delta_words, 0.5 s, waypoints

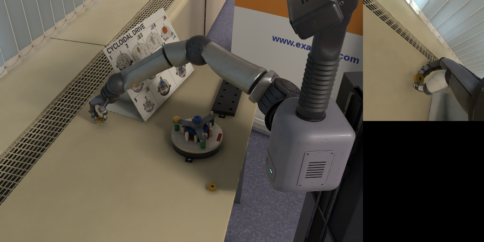R -295 868 1140, 0 100 1, -83 0 56, 21, tips 13 23 104, 20 56 105, 5 56 105, -8 34 52. Base. Camera 903, 0 61 79, 100 0 0

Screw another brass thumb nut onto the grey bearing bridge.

R right 66 up 38 near 79 ccw 20 close 15t501509498i499495499m500497498r500500498 B500500500
